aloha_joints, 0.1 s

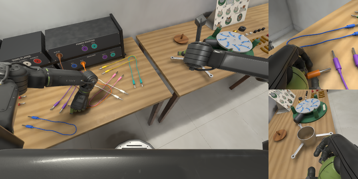R joints 80 53 -87 125 -148 100 -12, 523 -243 269, 71 23 -67, 17 -97 -17, 14, tips 17 27 106, 17 68 108, 6 44 74, -10 40 66, -22 39 59. L joints 74 35 -121 79 -91 95 53, 362 358 8, 6 52 -85, 99 -11 0, 14, tips 17 -26 107, 17 -68 108, 6 -43 74, -10 -40 66, -22 -39 60. Torso joints 448. Base. Head 0 58. Camera 92 0 642, 52 0 -85, 0 -100 0
[1.292, 0.615, -2.108, 1.376, -1.586, 1.663, 0.918, 0.15, 0.017, -0.026, 0.107, 0.017, -0.068, 0.108, 0.006, -0.043, 0.074, -0.010, -0.040, 0.066, -0.022, -0.039, 0.060, 1.395, 0.917, -1.510, 2.176, -2.576, 1.741, -0.208, 0.15, 0.017, 0.027, 0.106, 0.017, 0.068, 0.108, 0.006, 0.044, 0.074, -0.010, 0.040, 0.066, -0.022, 0.039, 0.059, 0.448, 0.000, 0.000, 0.000, 0.002, 1.017]

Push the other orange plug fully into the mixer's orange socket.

[1.266, 0.603, -2.106, 1.334, -1.590, 1.642, 0.898, 0.15, 0.017, -0.026, 0.107, 0.017, -0.067, 0.108, 0.006, -0.043, 0.074, -0.010, -0.040, 0.066, -0.021, -0.039, 0.059, 1.395, 0.917, -1.510, 2.175, -2.576, 1.741, -0.208, 0.15, 0.017, 0.026, 0.106, 0.017, 0.068, 0.108, 0.006, 0.044, 0.074, -0.010, 0.040, 0.066, -0.022, 0.040, 0.058, 0.448, 0.000, 0.000, 0.000, 0.002, 1.017]
